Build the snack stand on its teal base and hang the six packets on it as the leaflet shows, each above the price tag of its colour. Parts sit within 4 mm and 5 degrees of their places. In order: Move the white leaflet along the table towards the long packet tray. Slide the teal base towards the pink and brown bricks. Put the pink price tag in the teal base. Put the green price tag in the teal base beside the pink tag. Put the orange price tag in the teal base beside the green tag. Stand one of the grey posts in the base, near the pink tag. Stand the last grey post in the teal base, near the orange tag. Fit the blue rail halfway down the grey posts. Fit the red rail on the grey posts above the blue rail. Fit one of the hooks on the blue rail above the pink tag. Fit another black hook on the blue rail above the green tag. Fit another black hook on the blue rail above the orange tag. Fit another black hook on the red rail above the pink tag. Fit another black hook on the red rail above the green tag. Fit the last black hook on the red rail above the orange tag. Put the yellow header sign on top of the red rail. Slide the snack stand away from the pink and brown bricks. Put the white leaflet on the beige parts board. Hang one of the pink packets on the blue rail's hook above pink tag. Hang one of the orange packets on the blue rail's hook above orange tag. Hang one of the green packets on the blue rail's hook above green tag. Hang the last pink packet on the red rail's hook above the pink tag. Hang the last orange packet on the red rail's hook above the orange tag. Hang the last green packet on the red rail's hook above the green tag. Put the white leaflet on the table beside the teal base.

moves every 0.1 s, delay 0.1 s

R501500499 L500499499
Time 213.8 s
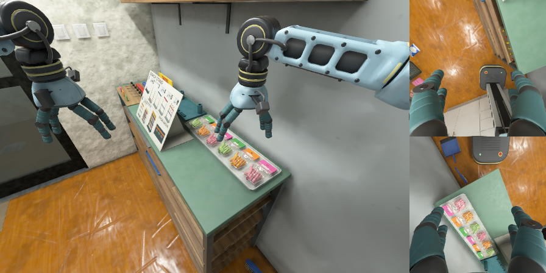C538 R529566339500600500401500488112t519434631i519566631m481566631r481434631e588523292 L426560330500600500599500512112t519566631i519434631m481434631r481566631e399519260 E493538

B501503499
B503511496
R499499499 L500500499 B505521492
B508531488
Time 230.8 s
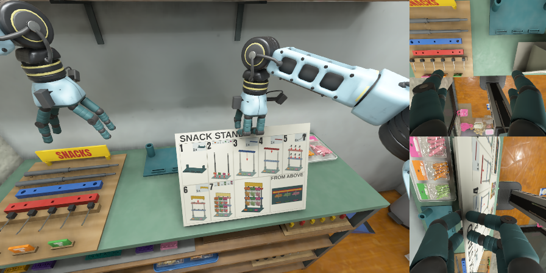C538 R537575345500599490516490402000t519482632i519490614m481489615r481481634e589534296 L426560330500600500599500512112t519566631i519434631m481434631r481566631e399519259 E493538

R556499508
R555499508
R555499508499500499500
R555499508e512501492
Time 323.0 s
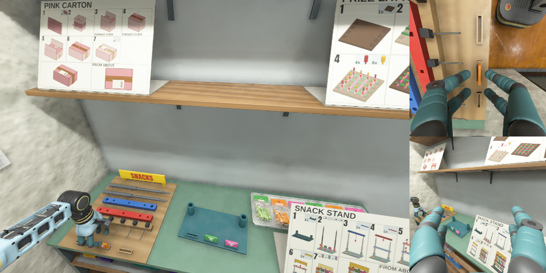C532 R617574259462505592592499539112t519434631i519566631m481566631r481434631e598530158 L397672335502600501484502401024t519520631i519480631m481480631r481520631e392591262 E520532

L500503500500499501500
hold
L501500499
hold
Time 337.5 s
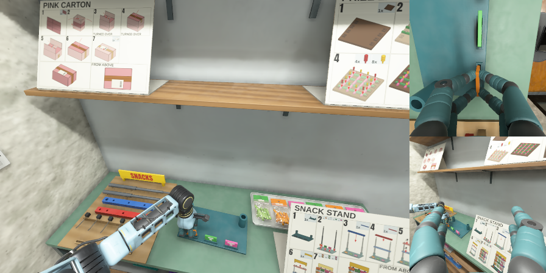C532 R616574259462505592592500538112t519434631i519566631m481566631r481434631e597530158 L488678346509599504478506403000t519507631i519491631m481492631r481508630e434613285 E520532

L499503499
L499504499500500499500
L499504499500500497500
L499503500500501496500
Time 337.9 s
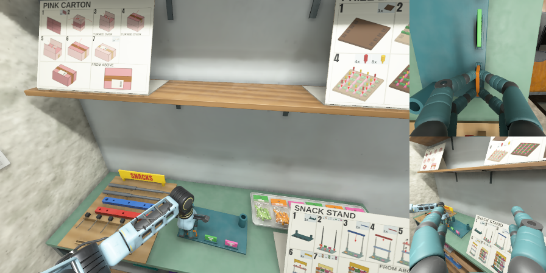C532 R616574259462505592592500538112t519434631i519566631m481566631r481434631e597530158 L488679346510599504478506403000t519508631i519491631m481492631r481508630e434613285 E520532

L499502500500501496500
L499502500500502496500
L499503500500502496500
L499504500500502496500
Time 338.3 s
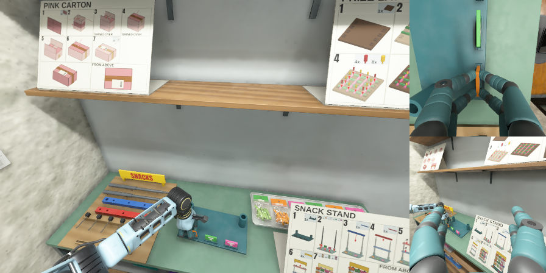C532 R616574259462505592592500538112t519434631i519566631m481566631r481434631e597530158 L488680346514599504476507403000t519508631i519491631m481492631r481508630e433614285 E520532

hold
hold
L500503500500500499500
L500503499501500500500
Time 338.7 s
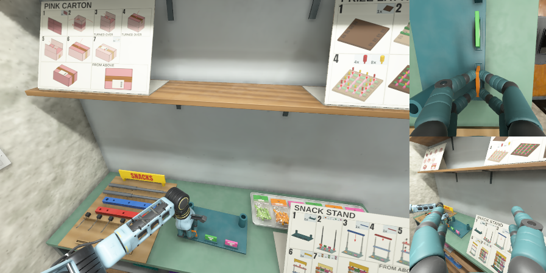C532 R616574259462505592592500538112t519434631i519566631m481566631r481434631e597530159 L487680347517599504475508404000t519507631i519491631m481492631r481508630e433614285 E520532

L499500501500500500500
hold
hold
L500501500
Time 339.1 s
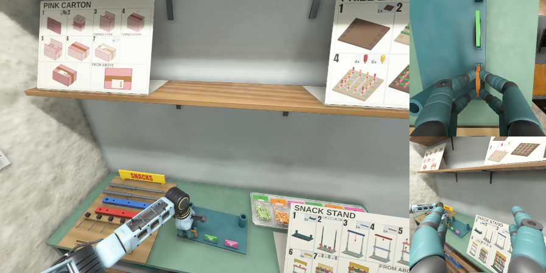C532 R616574259462505592592500538112t519434631i519566631m481566631r481434631e597530158 L487679346516599504475508403000t519507631i519491631m481492631r481508630e432614284 E520532

hold
hold
L500499500501500501500
L501497499501499503500
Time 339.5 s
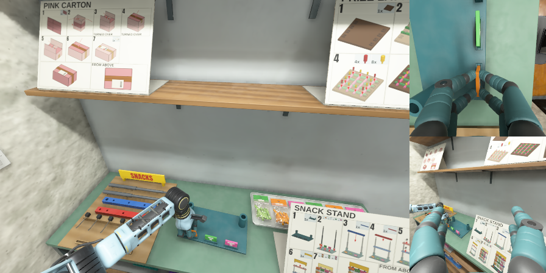C532 R616574259462505592592500538112t519434631i519566631m481566631r481434631e597530158 L487679346516599504475508403000t519507631i519491631m481492631r481508630e432614284 E520532

L502496499501499505500
L502495499502499505500
hold
L500499499
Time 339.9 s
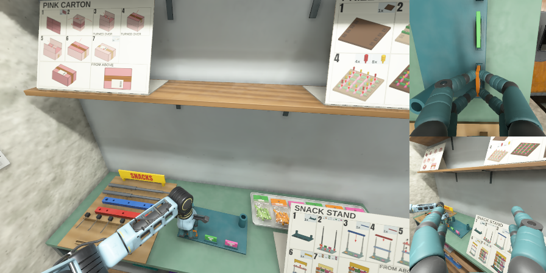C532 R616574259462505592592500538112t519434631i519566631m481566631r481434631e597530158 L488678346510599505476508403000t519507631i519491631m481492631r481508630e433614285 E520532

L499502499
L499503500500500500500
L498503500
L498502500500500501500
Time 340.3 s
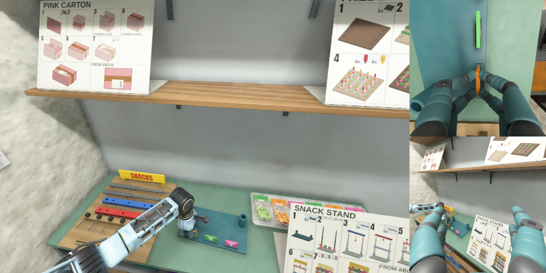C532 R616574259462505592592500538112t519434631i519566631m481566631r481434631e597530158 L488679346510599506476508403000t519508631i519491631m481492631r481508630e434614285 E520532

L499502499501500504500
L501504499502500507500
L502505500502500507500
L501505499502500505500
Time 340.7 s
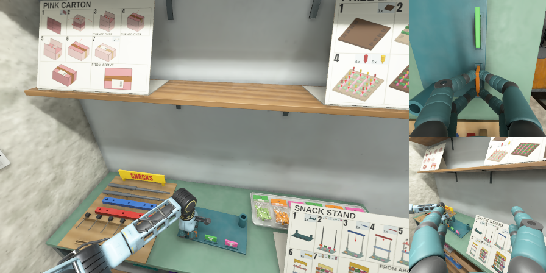C532 R616574259462505592592500538112t519434631i519566631m481566631r481434631e597530158 L488680346504600507475508403000t519508631i519491631m481492631r481508630e435614285 E520532

L500505499
L499500500500500499500
L498499500
hold
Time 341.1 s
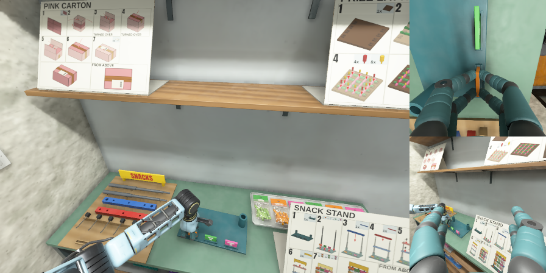C532 R616574259462505592592500538112t519434631i519566631m481566631r481434631e597530158 L488680346502600508475508404000t519508631i519491631m481492631r481508630e437614286 E520532

hold
hold
hold
Lt500488495i500521489m500519490r500483491
L498500500t500496498i500508496m500507497r500493497
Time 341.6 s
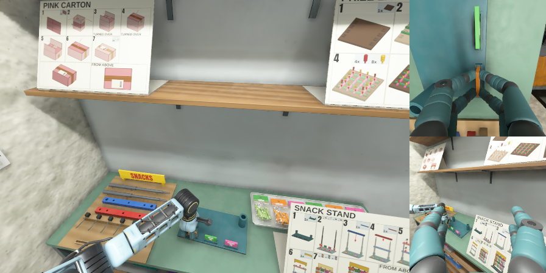C532 R616574259462505592592500538112t519434631i519566631m481566631r481434631e597530158 L488680346502600508475508404000t519508631i519491631m481492631r481508630e436614286 E520532

Lt500501500i500499500m500499500r500501500
Lt500503500i500497500m500497500r500503500
Lt500505500i500495500m500495500r500505500
Lt500512499i500490499m500489499r500512500
Lt500510500i500492500r500510501
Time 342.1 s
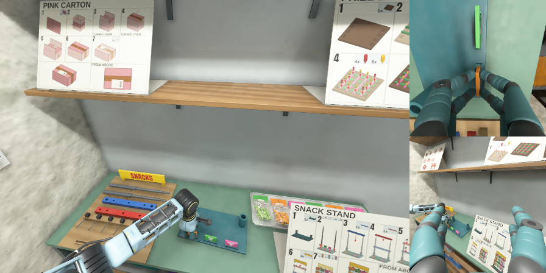C532 R616574259462505592592500538112t519434631i519566631m481566631r481434631e597530158 L488680346503600508475508404006t519511631i519488631m481489631r481511630e436614285 E520532

Lt500506500m500493500r500506501
Lm500498500
hold
hold
L499491499
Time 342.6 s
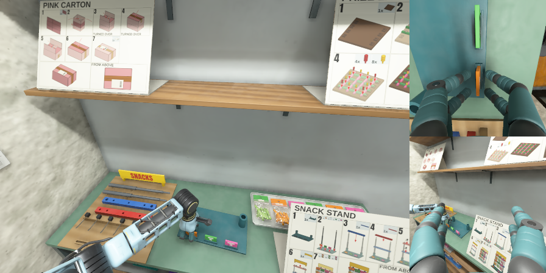C532 R616574259462505592592500538112t519434631i519566631m481566631r481434631e597530158 L488680346503600508475508404023t519520631i519481631m481480631r481520631e436614285 E520532

L498480498
L493466496
L486457493
L469455489
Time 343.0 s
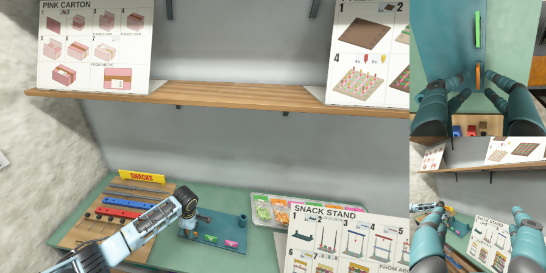C532 R616574259462505592592500539112t519434631i519566631m481566631r481434631e597530158 L487674345503600508475508404023t519520631i519481631m481481631r481520631e433613285 E520532

L454458485
L445462483
L444466483
L453473486
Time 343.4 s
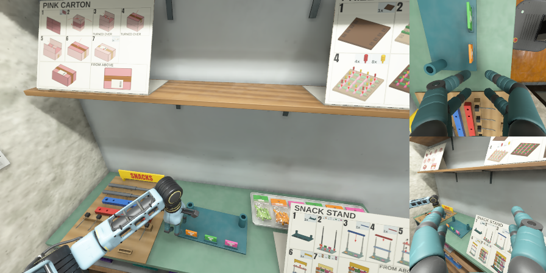C532 R616574259461505592592500539112t519434631i519566631m481566631r481434631e597530158 L474658341503600509475509404023t519520631i519481631m481481631r481520631e419609281 E520532

L465481490
L480489494
hold
hold
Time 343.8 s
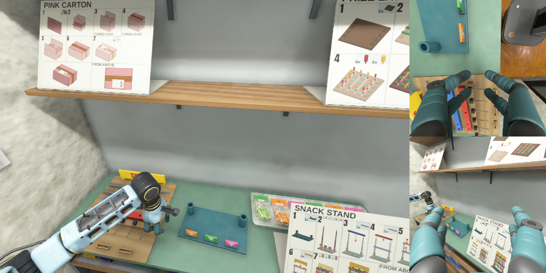C532 R616574259462505592592500539112t519434631i519566631m481566631r481434631e598530158 L461650337503600508475509404023t519520631i519481631m481481631r481520631e407604277 E520532

hold
hold
Le498497502
Le490484509
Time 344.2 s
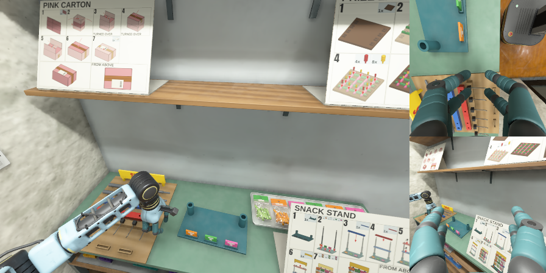C532 R616574259462505592592500539112t519434631i519566631m481566631r481434631e597530158 L460650336503600508475508404023t519520631i519481631m481481631r481520631e407603276 E520532

Le483471516
Le481462519
Le483461519
Le487462518
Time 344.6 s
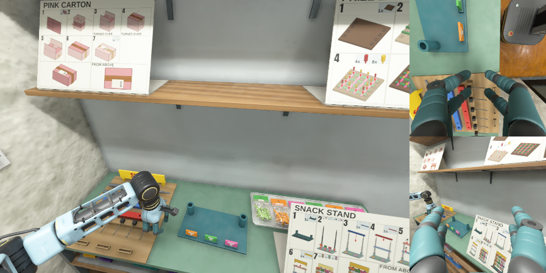C532 R616574259462505592592500538112t519434631i519566631m481566631r481434631e597530158 L460650337502600508475508404023t519520631i519481631m481481631r481520631e402595281 E520532

Le491466516
Le494469514
Le496472512
Le497476510
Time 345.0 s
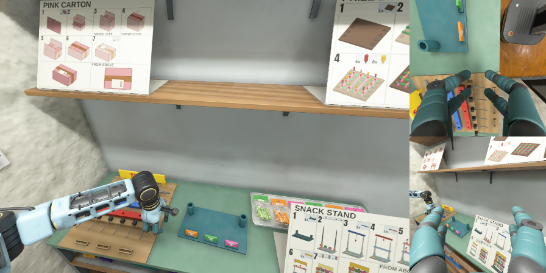C532 R616574259462505592592500538112t519434631i519566631m481566631r481434631e598530158 L460650336502600508475508404023t519520631i519481631m481481631r481520631e399583287 E520532

hold
hold
hold
hold
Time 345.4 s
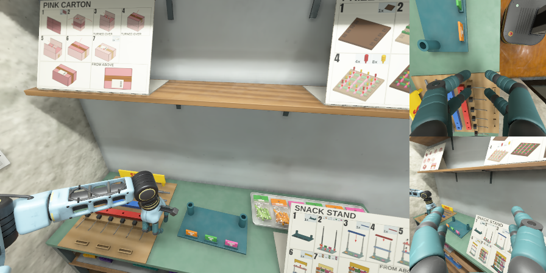C532 R616574259462505592592500538112t519434631i519566631m481566631r481434631e597530158 L460650336503600508475508404023t519520631i519481631m481481631r481520631e398577289 E520532

B500501500
B502509500
L499500499 B506521501
B509534501
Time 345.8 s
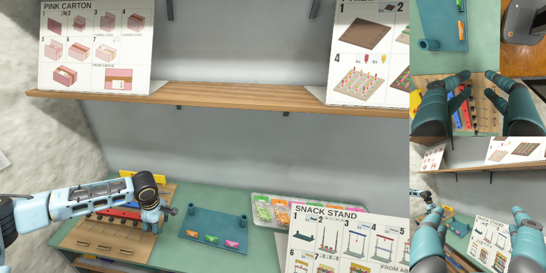C532 R616575259462505592592500539112t519434631i519566631m481566631r481434631e597530158 L459650337502600508475508404023t519520631i519481631m481481631r481520631e397577290 E520532

B512545501
B514552501
B514554501
B513551501
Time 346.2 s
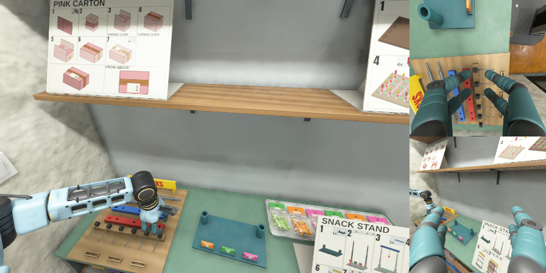C532 R616574259462505592592499539112t519434631i519566631m481566631r481434631e600530156 L460650337503600507475508403023t519520631i519481631m481481631r481520631e401576287 E520532

B512544501
B509534501
B506522501
hold
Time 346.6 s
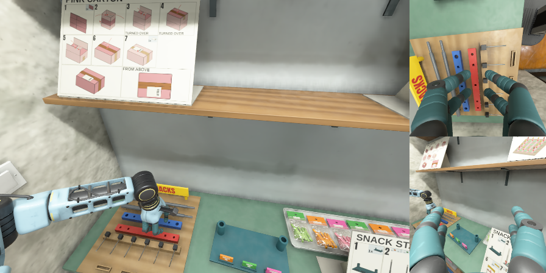C532 R617574259462506592592499538112t519434631i519566631m481566631r481434631e600530156 L461650336503600507475508404023t519520631i519481631m481481631r481520631e401577288 E520532

hold
hold
hold
hold
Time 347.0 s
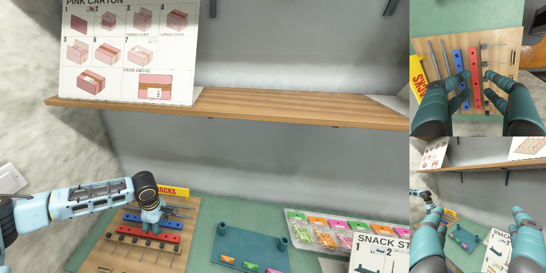C532 R616574259462505592592500538112t519434631i519566631m481566631r481434631e597530158 L460650336503600508475508404023t519520631i519481631m481481631r481520631e397577290 E520532

hold
hold
hold
hold
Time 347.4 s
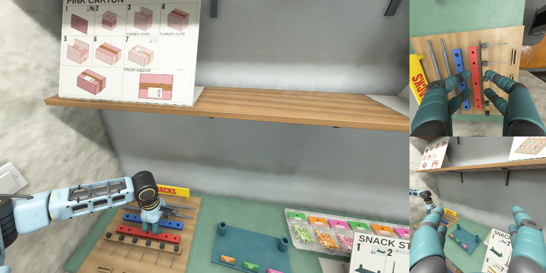C532 R617574259462505592592500538112t519434631i519566631m481566631r481434631e598530158 L460650336503600507475508404023t519520631i519481631m481481631r481520631e398577289 E520532

hold
hold
hold
hold
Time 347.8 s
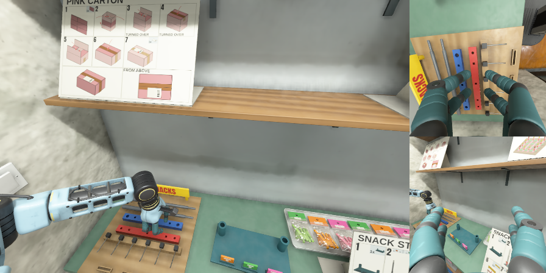C532 R616574259462505592592500538112t519434631i519566631m481566631r481434631e597530158 L460650336503600508475508404023t519520631i519481631m481481631r481520631e398577290 E520532

R499504499e500505500 L499505499e500505500
R499512499e500513500 L500512499e500513500
R500521499e501521500 L500521499e500521500
R500528499e502525501 L500528499e501525500
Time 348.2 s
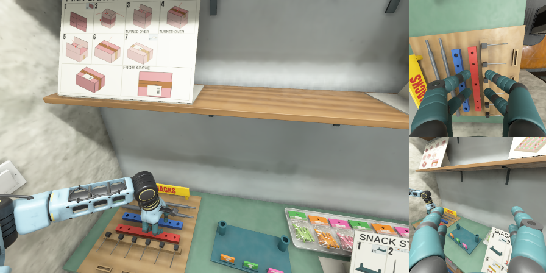C532 R616574259462505592592500539112t519434631i519566631m481566631r481434631e598529158 L460650336503600508475508404023t519520631i519481631m481481631r481520631e398576289 E520532

R500530499e503526501 L499530499e501527500
R499527499e501525501 L499527499e500525500
R499525499e500525500 L500525499e500525500
R499523499e499525500 L500523499e500525500
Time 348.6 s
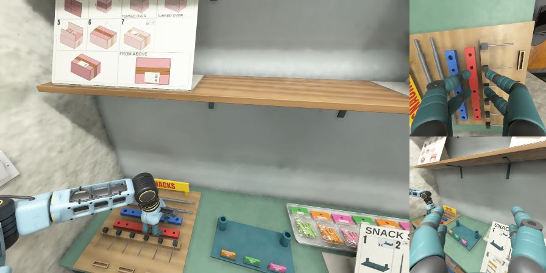C532 R617576259462505592592500538112t519434631i519566631m481566631r481434631e598529158 L460652336503600508475508404023t519520631i519481631m481481631r481520631e398576289 E520532

R499524499e499525499 L500524499e500525500
R499521499e498524499 L499521499e499524500
R499515499e497519499 L499514500e499519500
hold
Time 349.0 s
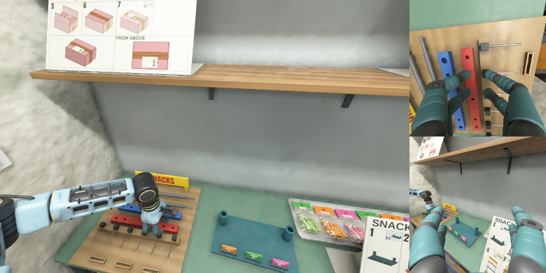C532 R616575259462505592592500538112t519434631i519566631m481566631r481434631e598529158 L460651336503600508475508404023t519520631i519481631m481481631r481520631e398576289 E520532

hold
L499500499
hold
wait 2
E500506
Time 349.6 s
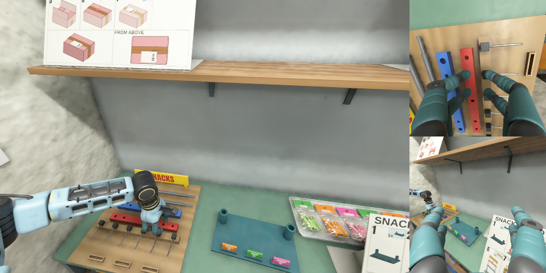C532 R616574259462505592592500538112t519434631i519566631m481566631r481434631e598530158 L460650336503600508475508404023t519520631i519481631m481481631r481520631e398577289 E520532

E500526
E500548
E500557
E500545
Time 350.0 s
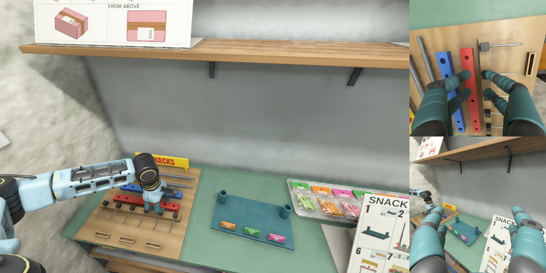C539 R616571260462505592592500538112t519434631i519566631m481566631r481434631e598527159 L460647338503600508475508404023t519520631i519481631m481481631r481520631e398574291 E520539

hold
hold
hold
hold
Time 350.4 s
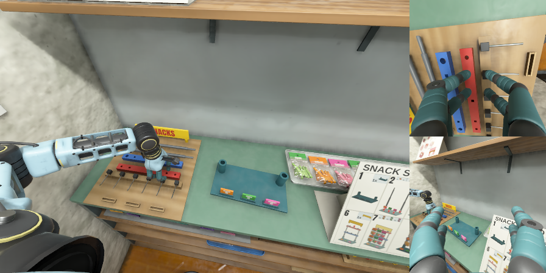C546 R616568262462505592592500538112t519434631i519566631m481566631r481434631e597524161 L460644339503600508475508404023t519520631i519481631m481481631r481520631e398571292 E520546

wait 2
L492498508t500502500i500498500m500498500r500501500
L482496518499499500500
R499499499 L470493531498498500500t500501500
L462491541498497501500
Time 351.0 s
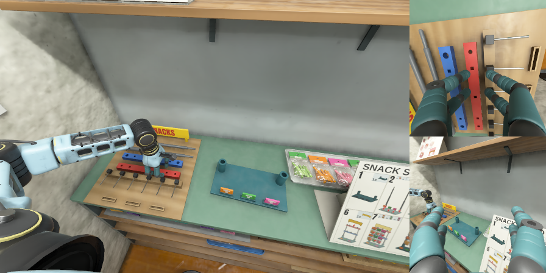C546 R616568262462505592592500538112t519434631i519566631m481566631r481434631e597524161 L456643343503600507475507403026t519521631i519479631m481479631r481520631e398570292 E520546

L456490547498497501500
L454490550498497501500
L453490550498497501500
L453490550498497501500
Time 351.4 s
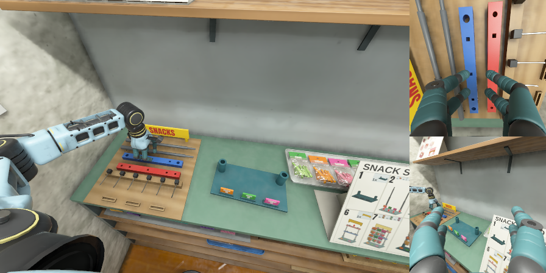C546 R616568262462505592592500538112t519434631i519566631m481566631r481434631e597524160 L441640360502600503479503402026t519521631i519479631m481479631r481521631e399570294 E520546

L455494548498497502500
L460500543499497502500
L472510529
L484518515
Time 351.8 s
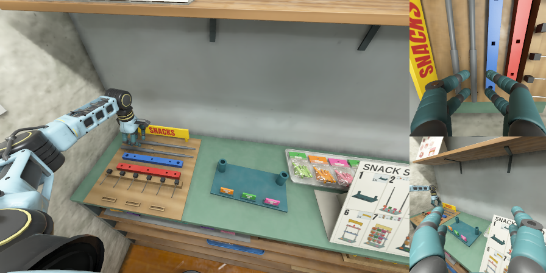C546 R616568262462505592592500538112t519434631i519566631m481566631r481434631e597524160 L425639377501600500483500401026t519521631i519479631m481479631r481521631e408572302 E520546

L494515505501500501500
L498508500
hold
hold
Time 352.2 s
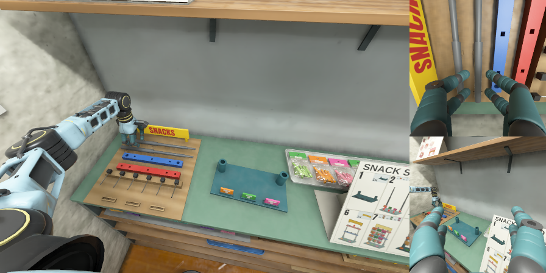C546 R616568261462505592592500538112t519434631i519566631m481566631r481434631e597524160 L422643379501600500483500401026t519521631i519479631m481479631r481521631e413574305 E520546

hold
hold
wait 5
L500511499
L500523499500499500500
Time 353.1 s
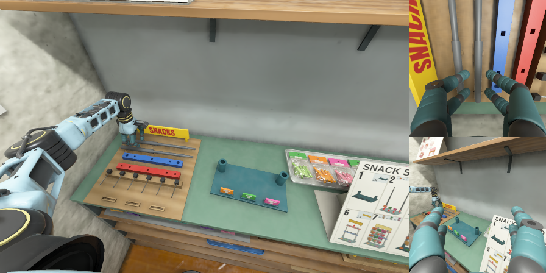C546 R616568262462505592592500538112t519434631i519566631m481566631r481434631e597524160 L422644379500600500483500401026t519521631i519479631m481479631r481521631e413574305 E520546

L500530499
L500529500
L500525500
L500519499
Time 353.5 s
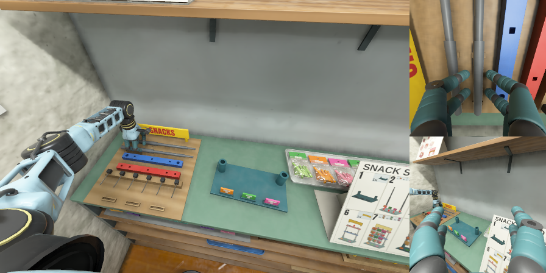C546 R616568262462505592592500538112t519434631i519566631m481566631r481434631e597524160 L422654379501600500484500401026t519521631i519479631m481479631r481521631e417577306 E520546

L499511499
hold
hold
L500500499
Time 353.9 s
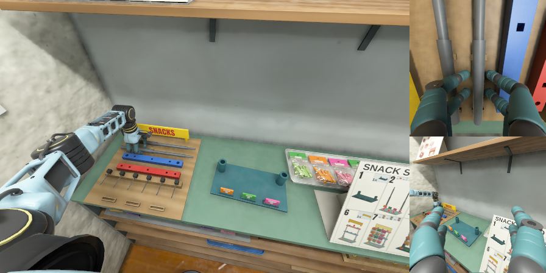C546 R616568262462505592592500538112t519434631i519566631m481566631r481434631e597524160 L422658380500600500484500401026t519521631i519479631m481479631r481521631e420579307 E520546

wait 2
Lt500495500i500505500m500505500r500495500
hold
Lt500495500i500505500
Lt500495500i500505500m500505500r500495500
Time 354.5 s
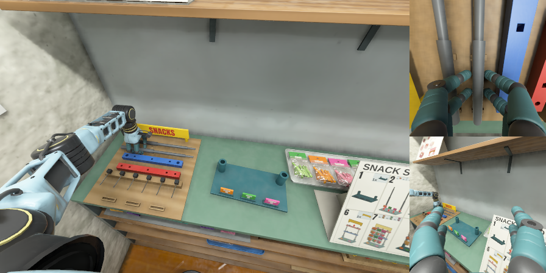C546 R616568262462505592592500538112t519434631i519566631m481566631r481434631e597524160 L422658380500600500484500401019t519517631i519482631m481482631r481518631e420579307 E520546

L499500500500500500500t500501500i500505500m500505500r500495500
Lt500495498i500508497m500507497r500493497
Lt500484493i500523489m500522489r500477489
Lt500474486i500535478m500534478r500464477
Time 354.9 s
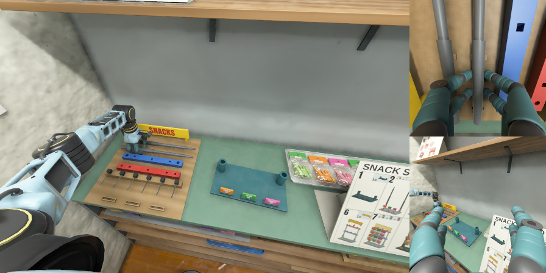C546 R616568262462505592592500538112t519434631i519566631m481566631r481434631e597524161 L422658380500600500484500401016t519517631i519485631m481484631r481516631e420579307 E520546

L500500499t500472485i500537475m500537475r500461474
Lt500473485
Lt500474486
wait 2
L500491499
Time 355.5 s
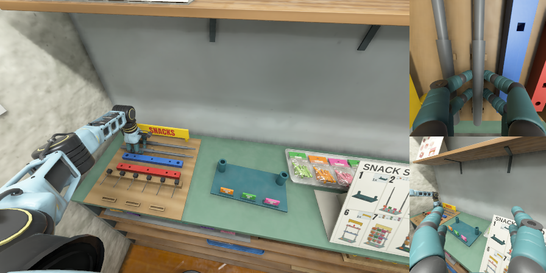C546 R616568262462505592592500538112t519434631i519566631m481566631r481434631e597524160 L422658380500600500484500401013t519515630i519486631m481486630r481515630e420579307 E520546

L500481499
L499468499e483485497
L501459498
L506448497499500498500
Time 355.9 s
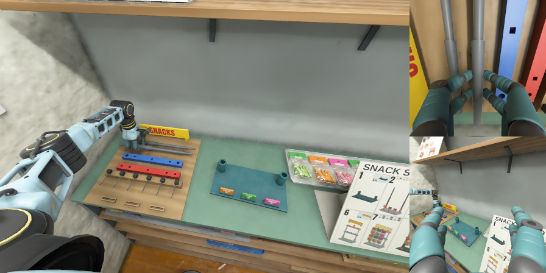C546 R616568261462505592592500538112t519434631i519566631m481566631r481434631e597524160 L422651380500600500484500401013t519515630i519486631m481486630r481515630e417577306 E520546

L514442495499499496500
L531449491499499491500
L547462486498499486500
L559477482498499482500
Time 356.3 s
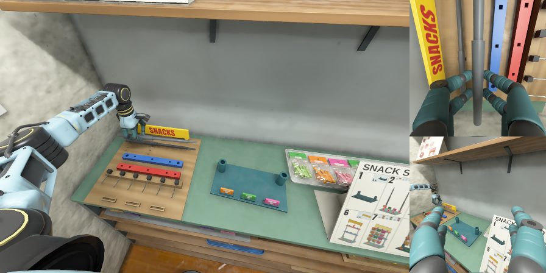C546 R616568262462505592592500538112t519434631i519566631m481566631r481434631e598524160 L430633378506600500485501401013t519515630i519486631m481486630r481515630e410571304 E520546

L565485481498498480500
L567489480498498479500e498506497
L567490480498498479500e500507498
L567491480497499479500e502508498
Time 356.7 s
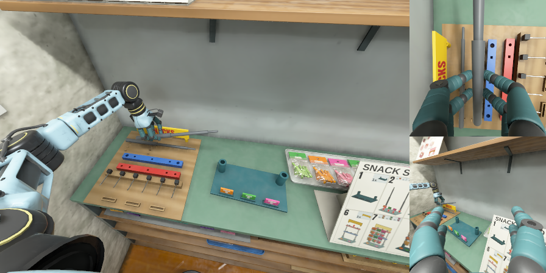C546 R616568262462505592592500538112t519434631i519566631m481566631r481434631e597524160 L453627371529596499487503401013t519515630i519486631m481486630r481515630e408572302 E520546

L567491480497499479500
L568491480498498479500
L568491480498498479500
L567491480498498479500
